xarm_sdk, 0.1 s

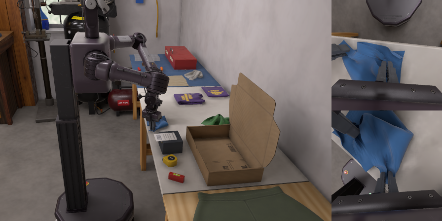R 377 -21 16, 9 11 -99, 78 -63 0, 6. L 397 102 22, 0 -21 -98, 1 98 -21, 3. Base. Camera 157 -1594 902, 17 89 -43, 99 -17 4
right.set_servo_cartesian([376.5, -20.5, 15.7, -179.8, -8.1, 50.9])
right.set_gripper_position(48)
left.set_servo_cartesian([397.4, 102.4, 21.7, -168.0, 0.4, 179.6])
left.set_gripper_position(25)
base.move(0.0, 0.0, 0.0)

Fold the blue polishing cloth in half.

right.set_servo_cartesian([378.5, -22.6, 23.5, -180.0, -7.5, 54.1])
right.set_gripper_position(59)
left.set_servo_cartesian([398.0, 103.4, 31.3, -169.1, 1.0, 174.0])
left.set_gripper_position(11)
base.move(0.0, -0.1, 0.0)
